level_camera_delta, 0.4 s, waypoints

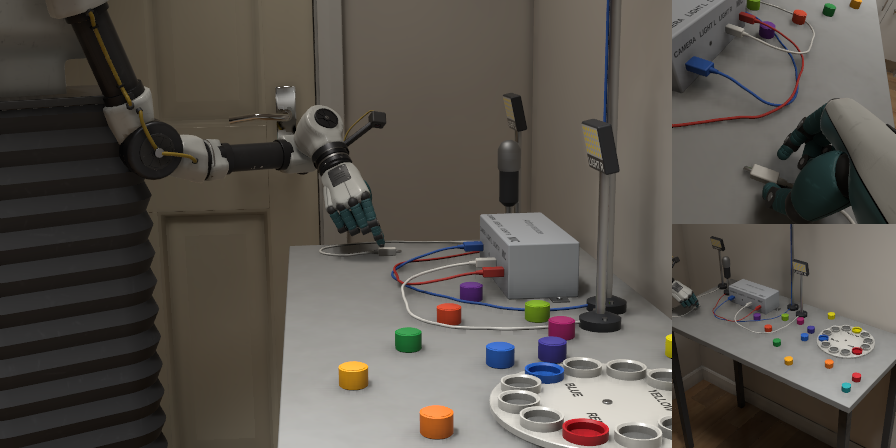R 62 349 1582, 43 90 -1, 0 -1 -100, 14, tips 15 26 124, 15 67 125, 6 44 74, -10 40 66, -21 39 59. Base. Camera 1202, -1 20 98, 100 3 0

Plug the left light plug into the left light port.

R504518500500500499501t500499500i499500500m500500501r500500501l500500500 B500500500
